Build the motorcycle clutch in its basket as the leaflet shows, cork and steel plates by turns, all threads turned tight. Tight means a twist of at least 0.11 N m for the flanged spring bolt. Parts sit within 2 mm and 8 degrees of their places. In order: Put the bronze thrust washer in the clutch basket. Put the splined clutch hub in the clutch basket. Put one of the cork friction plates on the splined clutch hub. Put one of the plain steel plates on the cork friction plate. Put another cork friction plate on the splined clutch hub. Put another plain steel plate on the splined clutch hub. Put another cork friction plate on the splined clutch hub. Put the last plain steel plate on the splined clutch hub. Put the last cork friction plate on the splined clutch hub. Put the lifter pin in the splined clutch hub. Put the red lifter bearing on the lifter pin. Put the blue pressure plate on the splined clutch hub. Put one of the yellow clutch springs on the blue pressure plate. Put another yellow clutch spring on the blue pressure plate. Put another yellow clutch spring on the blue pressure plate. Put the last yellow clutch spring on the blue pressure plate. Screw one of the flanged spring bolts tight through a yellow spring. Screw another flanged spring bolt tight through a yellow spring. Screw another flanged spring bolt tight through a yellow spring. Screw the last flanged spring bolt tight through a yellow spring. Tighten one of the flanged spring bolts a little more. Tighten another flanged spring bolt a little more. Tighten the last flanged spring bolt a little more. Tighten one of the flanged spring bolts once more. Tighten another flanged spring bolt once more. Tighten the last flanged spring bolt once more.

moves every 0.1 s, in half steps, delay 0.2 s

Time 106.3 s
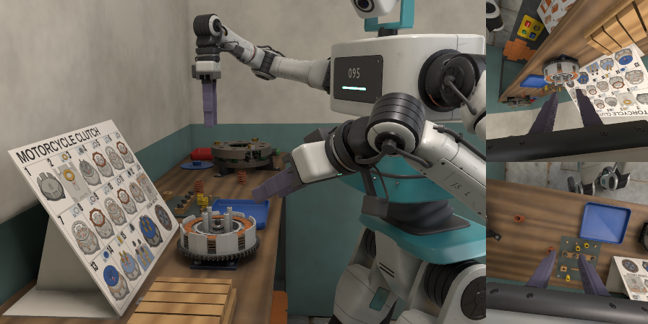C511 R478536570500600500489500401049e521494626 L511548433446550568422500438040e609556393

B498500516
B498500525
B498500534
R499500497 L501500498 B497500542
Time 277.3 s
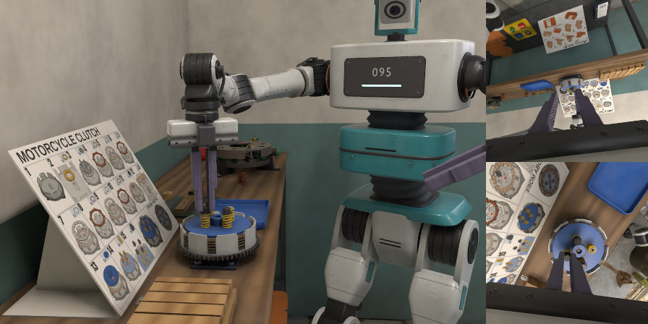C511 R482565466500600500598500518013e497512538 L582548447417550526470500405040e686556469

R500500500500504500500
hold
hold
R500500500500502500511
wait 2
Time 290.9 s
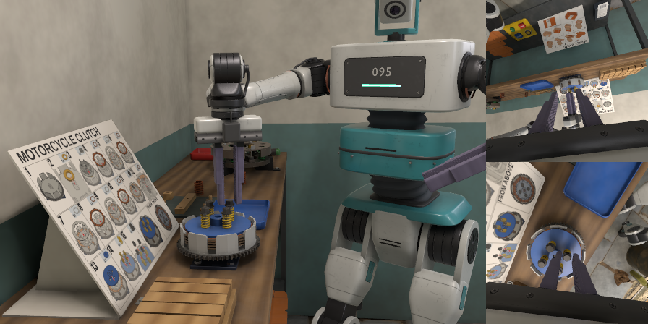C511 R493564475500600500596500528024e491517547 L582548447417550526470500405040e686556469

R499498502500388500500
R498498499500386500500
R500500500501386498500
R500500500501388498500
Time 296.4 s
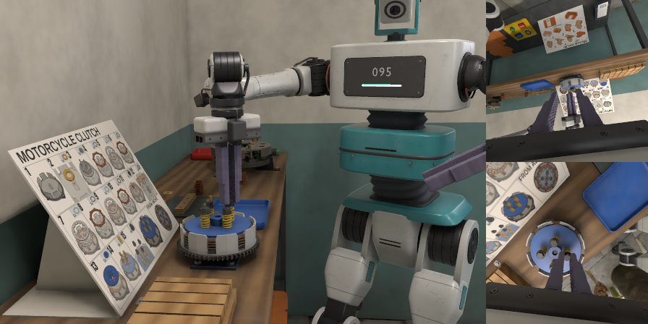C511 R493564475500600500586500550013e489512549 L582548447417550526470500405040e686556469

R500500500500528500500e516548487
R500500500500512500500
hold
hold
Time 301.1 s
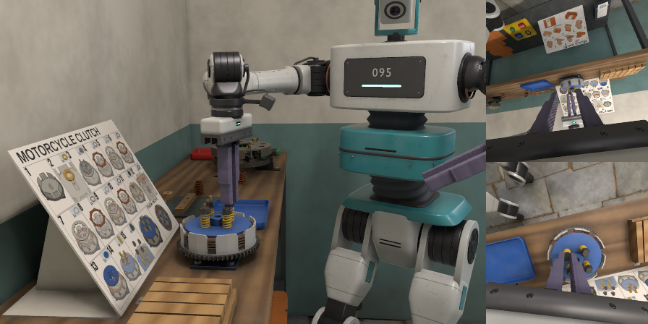C511 R493564475500600500444500417013e488507550 L582548447417550526470500405040e686556469

R500502500500614500500
R500502500500614500500
R500502500500614500500
R500502500500614500500
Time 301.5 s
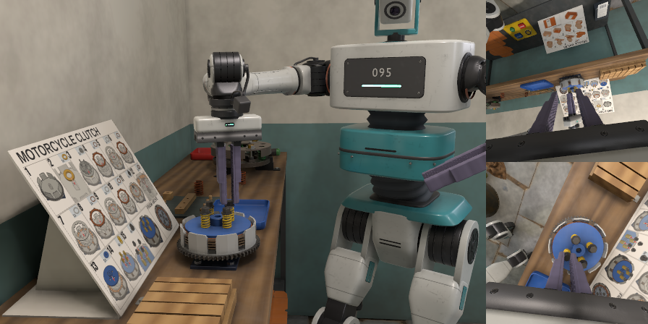C511 R493564475500600500401500489013e488508549 L582548447417550526470500405040e686556469

R500502500500612500500
R500502500500612500500
R500502500500614500500
R500502500500614500500
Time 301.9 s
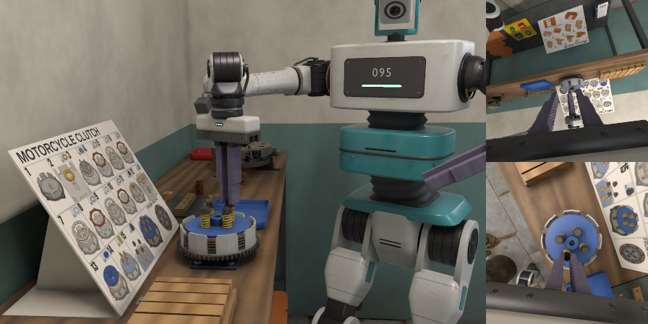C511 R493564475500600500428500569013e488509549 L582548447417550526470500405040e686556469

R500502500500612500500
R500502500500612500500
R500502500500614500500e503516497
R500502500500614500500
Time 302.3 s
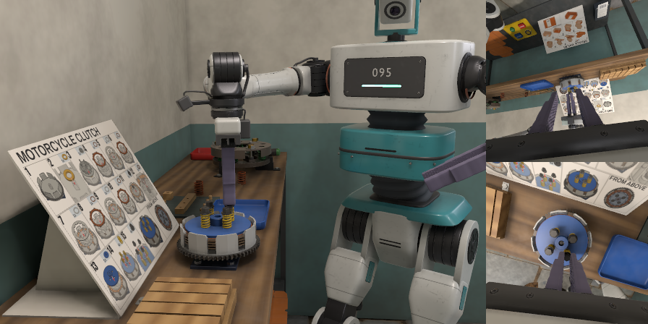C511 R493564475500600500495500600013e489510549 L582548447417550526470500405040e686556469

R500502500500610500500
R500502500500592500500
R500502500500572500500
R501502498500562500500
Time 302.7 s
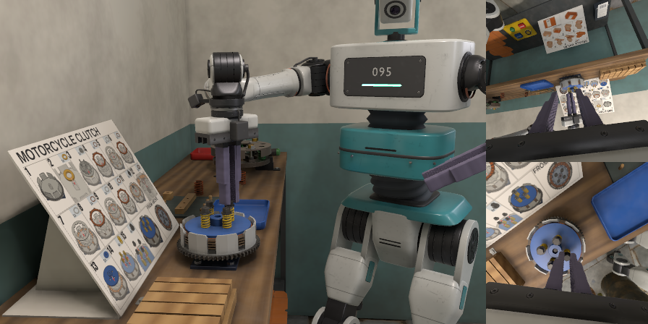C511 R493564475500600500578500562013e489513549 L582548447417550526470500405040e686556469

R501502498500550500511e508522490
R500502500500526500500
hold
hold
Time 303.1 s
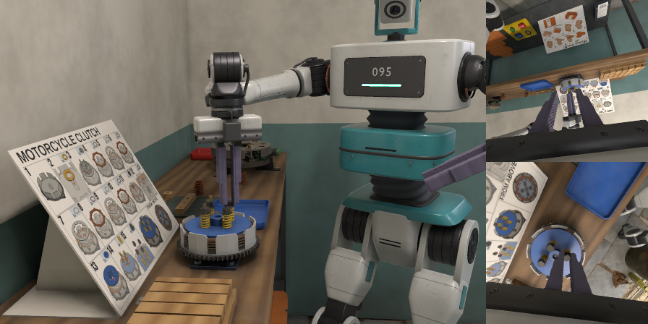C511 R493564475500600500597500524013e490515548 L582548447417550526470500405040e686556469

R500500500500500500500
hold
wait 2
R500498500500452500500
R500496500500402500500
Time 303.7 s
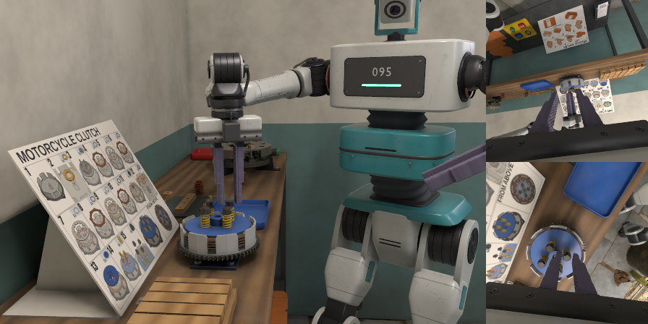C511 R493564475500600500597500523024e490516548 L582548447417550526470500405040e686556469

R498496499500388500500e495478502
R498498499500388500500
R500500500500386500500
R501500498500386500500
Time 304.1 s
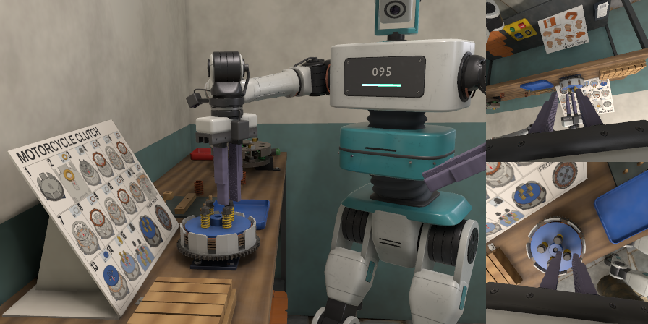C511 R493564475500600500560500580024e490513548 L582548447417550526470500405040e686556469

R500500500500388500500
R500500500500388500500
R500500500500386500500
R500500500500386500500
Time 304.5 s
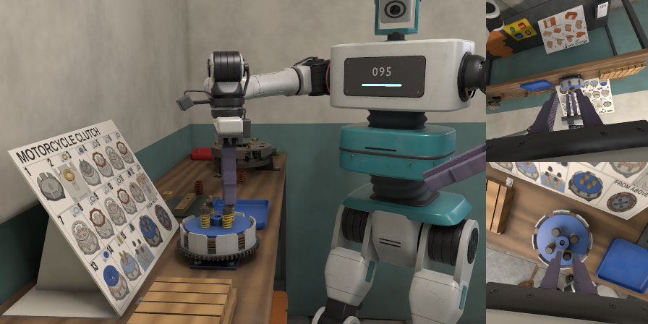C511 R493564475500600500478500597024e489511549 L582548447417550526470500405040e686556469

R500500500500386500500
R500500500501386498500
R500500500501388498500
R500500500500388500500
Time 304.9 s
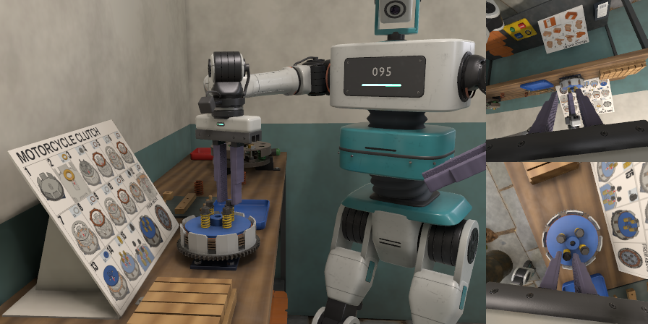C511 R493564475500600500411500545024e489510549 L582548447417550526470500405040e686556469

R500500500500386500500
R500500500500386500500
R500500500500386500500
R500500500501386498500
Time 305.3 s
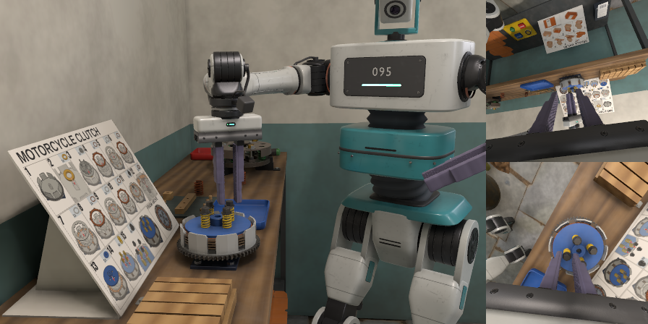C511 R493564475500600500408500461024e489508549 L582548447417550526470500405040e686556469

R500500500501388498500
R500500500500388500500
R500500500500386500500
R500502500500386500500
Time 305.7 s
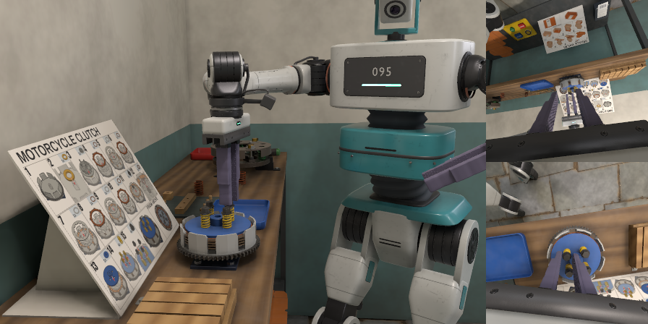C511 R493564475500600500471500404024e489507549 L582548447417550526470500405040e686556469

R500502500500388500500
R500502500500396500476
R500502500500434500500
hold
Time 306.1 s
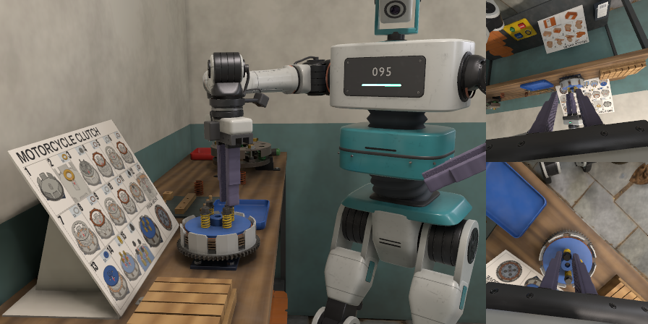C511 R493564475500600500554500416024e488506550 L582548447417550526470500405040e686556469

hold
R500500500500500500500
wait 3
R500500500500548500500
R500500500500598500500
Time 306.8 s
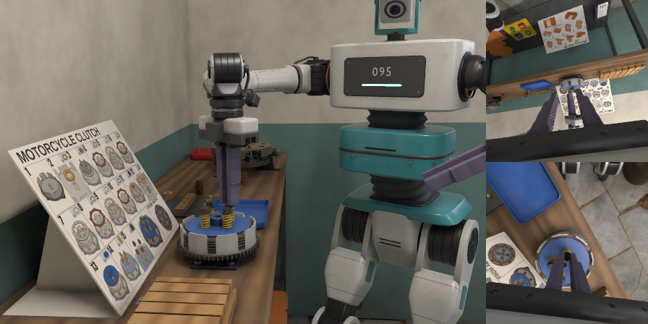C511 R493564475500600500569500428013e488506550 L582548447417550526470500405040e686556469

R500500500500612500500
R500500500500612500500
R500500500500614500500
R500500500500614500500
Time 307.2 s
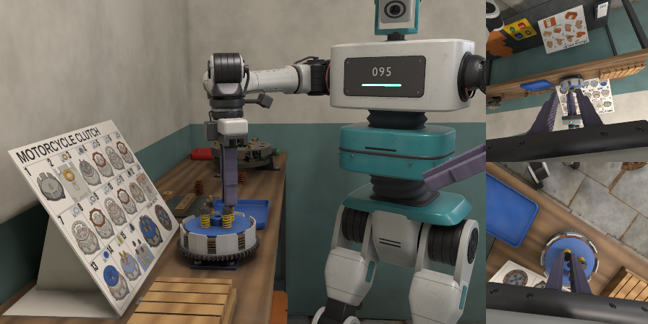C511 R493565475500600500518500402013e488507550 L582548447417550526470500405040e686556469

R500500500500614500500
R500500500500614500500
R500500500500612500500
R500500500500612500500
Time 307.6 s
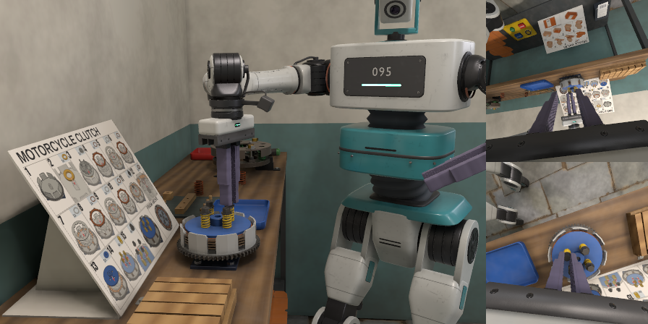C511 R493565475500600500436500423013e488508550 L582548447417550526470500405040e686556469

R500500500500614500500
R500500500500614500500
R500500500500614500500
R500500500500614500500
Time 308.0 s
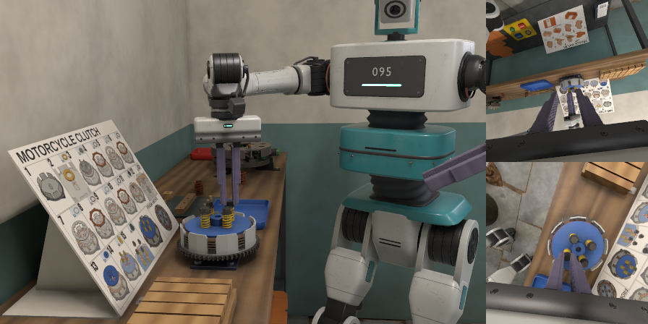C511 R493565475500600500401500489013e488509549 L582548447417550526470500405040e686556469

R500500500500612500500e503512493
R500500500502612501500
R500500500502614501500
R500500500499614502500
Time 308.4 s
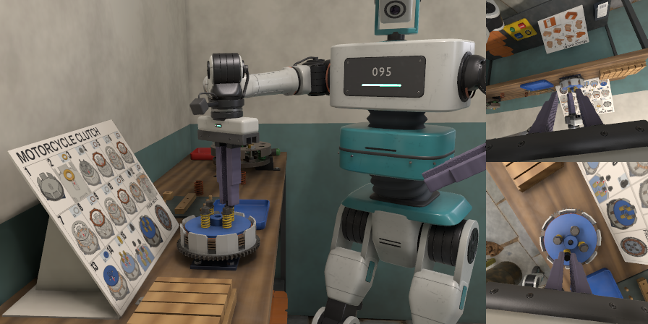C511 R493565475500600500435500576013e489510549 L582548447417550526470500405040e686556469

R500500500499614502500
R500500500500614500500
R500500500500614500500
R500500500500610500500
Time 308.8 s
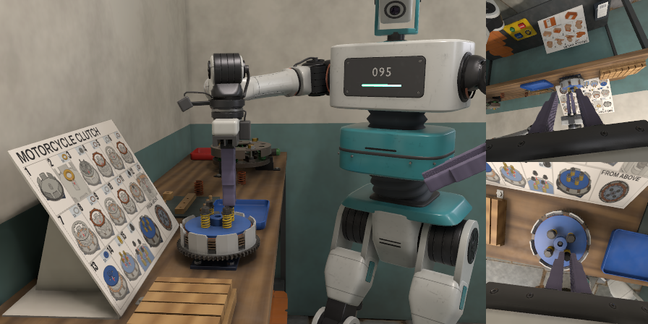C511 R493565475500600500517500599013e489512549 L582548447417550526470500405040e686556469

R500500500500598500500
R500500500500586500500
R500500500500572500511e507522494
R500500500500540500500
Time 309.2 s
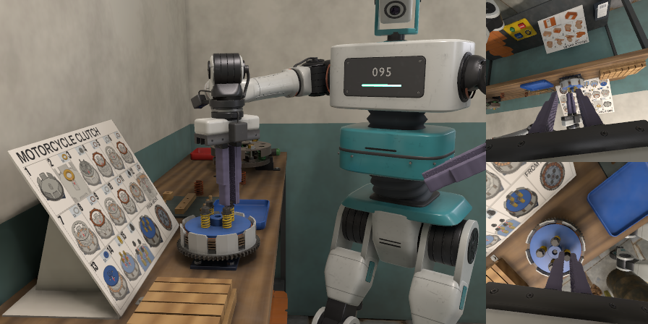C511 R493565475500600500584500554013e489513549 L582548447417550526470500405040e686556469

R500500500500512500500
hold
hold
hold
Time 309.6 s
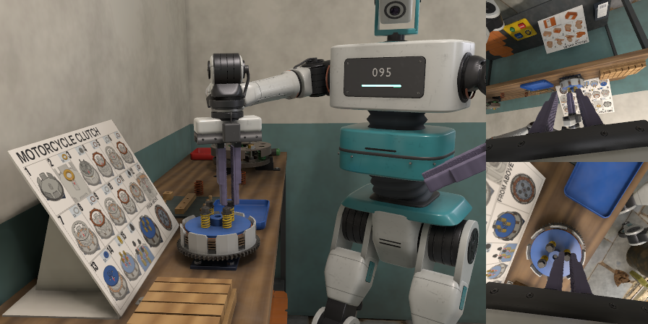C511 R493565475500600500597500523019e490516548 L582548447417550526470500405040e686556469

hold
hold
R500498500500452500500
R500496500500404500500
R500496500500388500500e494478504
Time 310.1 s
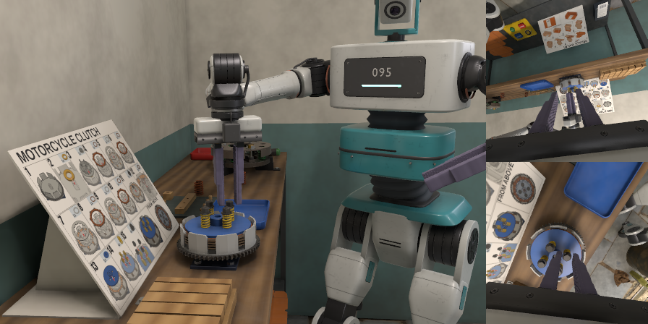C511 R493565475500600500596500529024e490516548 L582548447417550526470500405040e686556469

R500498500500386500500
R500500500500386500500
R500502500500388500500
R500500500500388500500
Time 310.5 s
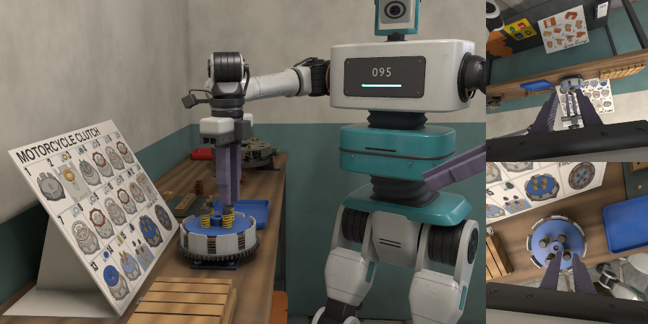C511 R493564475500600500541500591024e489513549 L582548447417550526470500405040e686556469

R500500500501386498500
R500500500501386498500
R500500500500386500500
R500500500500386500500
